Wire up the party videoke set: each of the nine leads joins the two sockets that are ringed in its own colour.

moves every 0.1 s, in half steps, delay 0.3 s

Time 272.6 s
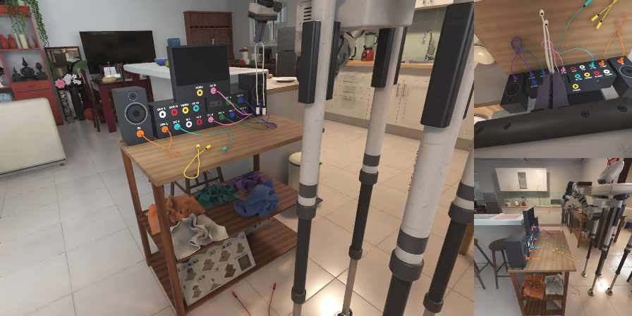C523 R521499534479594526422501437003e615480515

hold
hold
hold
hold
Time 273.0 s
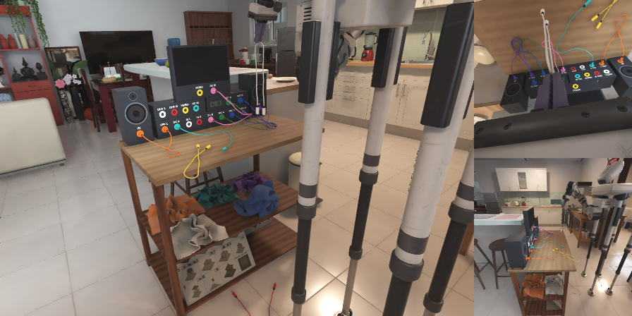C523 R521499534479594526422501437003e615480515

hold
hold
hold
hold
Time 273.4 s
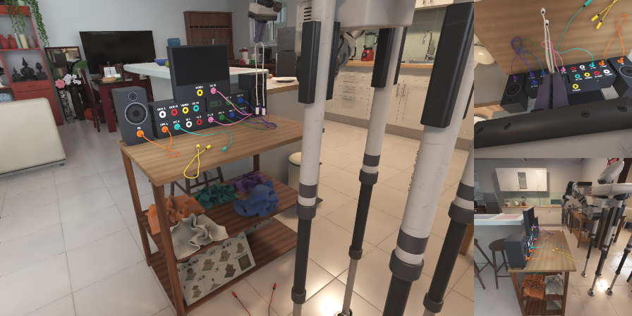C523 R521499534479594526422501437003e615480515

R494502501497502500500
R484504501496504499500
R469508502495510497500
R454510502495514497500e453480528
R438514505493520495500e431484544
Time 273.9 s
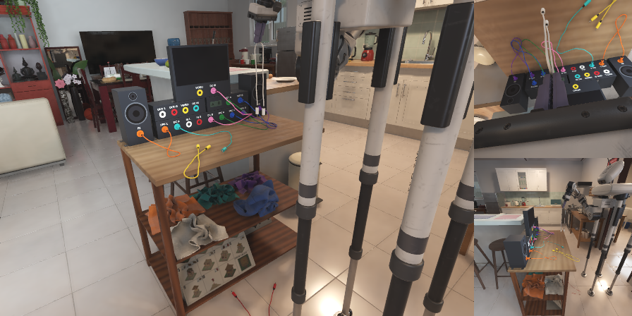C523 R520500534479595525422500438003e615480515

R425520505491524496500e411492557
R408526508489530495500e391494560
R397530510487534493500e376506564
R394534515486536492500e374502550
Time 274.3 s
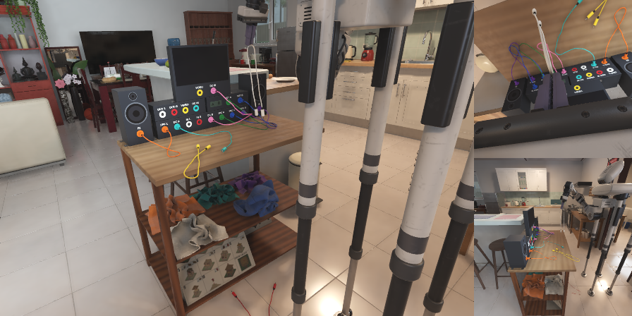C523 R510502535485596523415500447003e606476521

R396540519485538494500
R401544525485538497500
R406546529486538500500e400524527
R421552532486536500500e415546530
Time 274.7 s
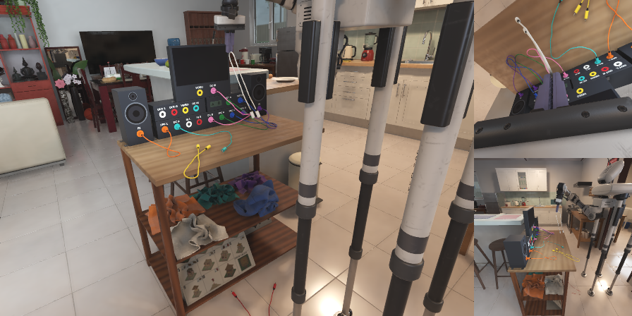C523 R490508538495599516405501468003e582476532

R438556532487532501500e434546524
R465558529490528500500
R489558522493522503500
R517558514496518502500
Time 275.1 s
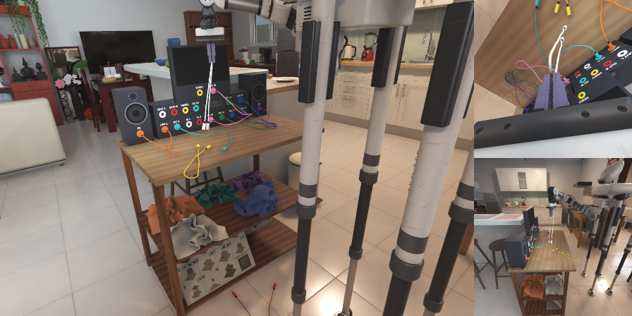C523 R472518543500600506400501493003e562479538

R539560508500514500500
R563558501503508500500
R582560495506504499500e587518498
R595562491506502499500e599516492
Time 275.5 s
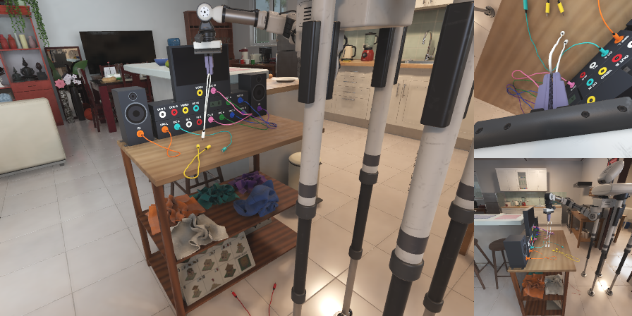C523 R471530547500600502400500508003e559487541

R596564490507500497500
R594568489507500497500
R591574489508500499500
R589578490508500499500
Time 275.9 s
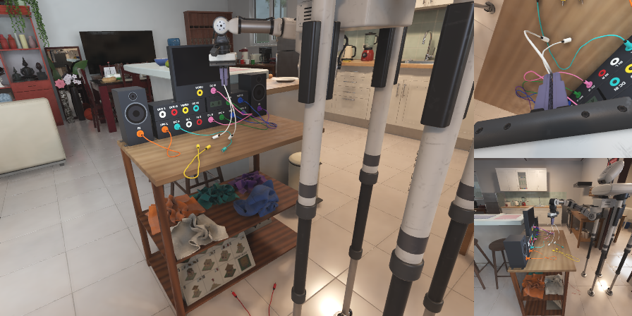C523 R488542546500600506401500512003e575491541

R586582490508500499500e581530472
R580584491507500497500e575526470
R575586492507500497500
R572586492508500499500
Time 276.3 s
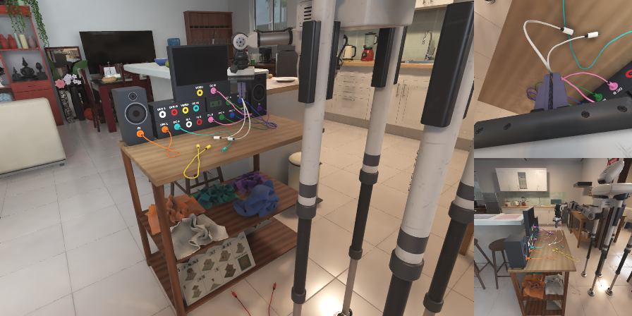C523 R506557544501599512401500511003e593497537

R566588493508500499500
R562584493508500499500
R556582493508500499500e541530473
R551572494508500499500
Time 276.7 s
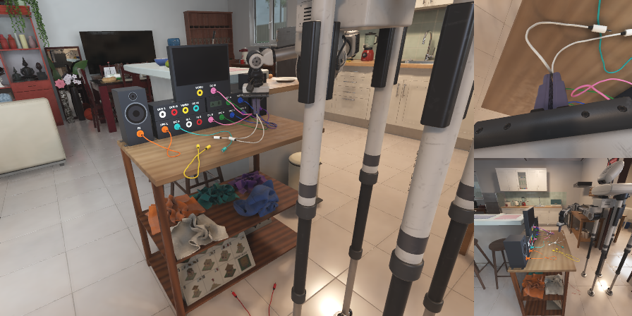C523 R521575542502598518401500511003e607504531

R541562495
R532552496504498498500
R524542497503500500500
R518528498503500500500
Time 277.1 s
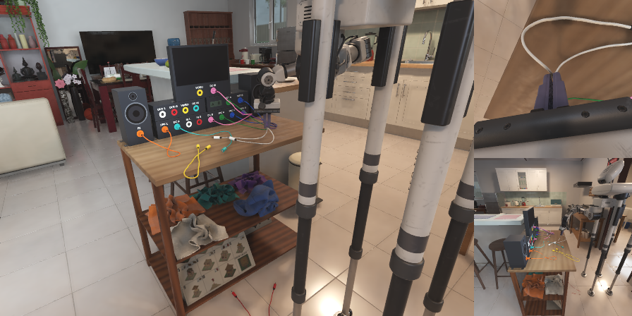C523 R531590541503597523401500511003e617511525

R511516498
R506508499
hold
hold
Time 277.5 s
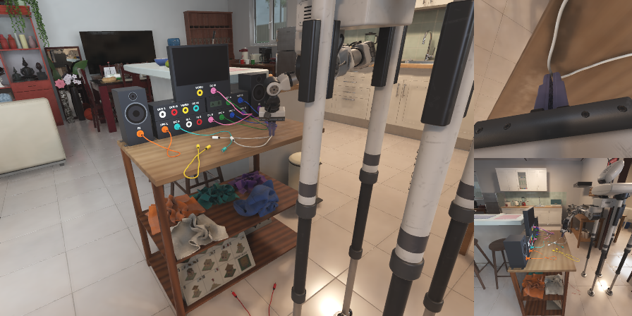C523 R535597540503597525401500511003e621515522

hold
R500500500500500500523
hold
hold
hold
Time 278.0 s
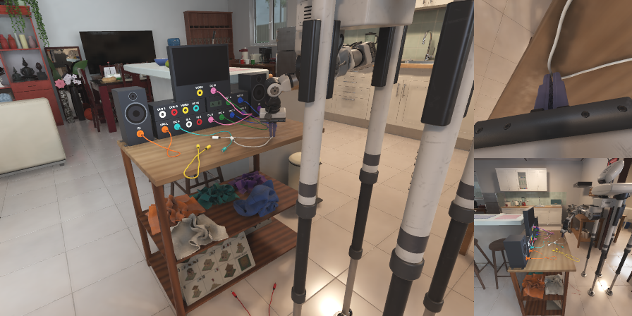C523 R536598540503597525401500511003e621516522

hold
hold
R500498500
R498494499
R497488500
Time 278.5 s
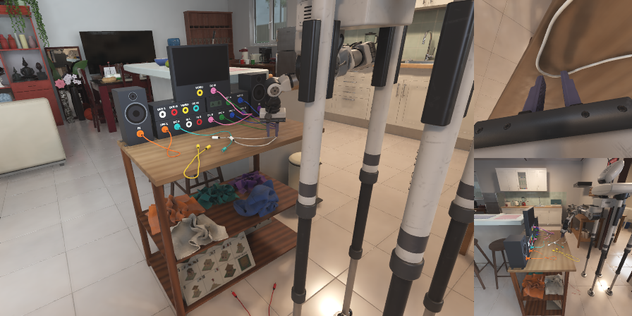C523 R536599540503597525401500511026e621516522

R493480500503496500500e495482504
R488472499503492500500e488476506
R477466498503486500500
R468462500503482500500
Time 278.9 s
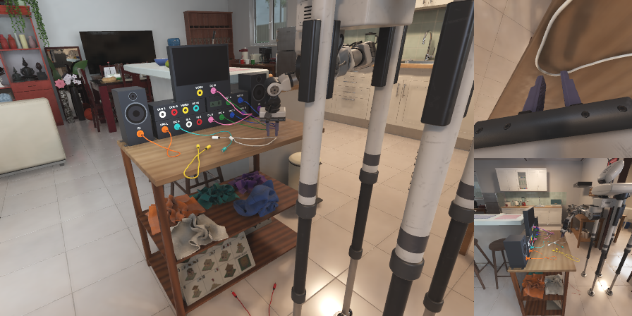C523 R536597540503597525401500511026e621515522

R457464501504474501500
R448466504507468500500
R439474506509462501500
R435482505509460501500e463486528
